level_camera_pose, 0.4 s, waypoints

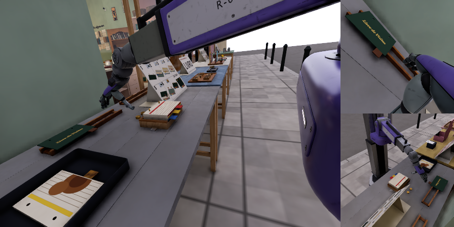R -252 213 615, 7 99 14, -93 1 37, 93, tips 15 -31 109, 21 123 105, 4 125 109, -12 125 106, -30 119 83. Base. Camera 1107, -5 39 92, 99 12 0
R437553404507599514407501537093t500500500i500500500m500500500r500500500l500500500 B500500500

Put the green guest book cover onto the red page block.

R397554392508599513407502538093i500501500m500501499
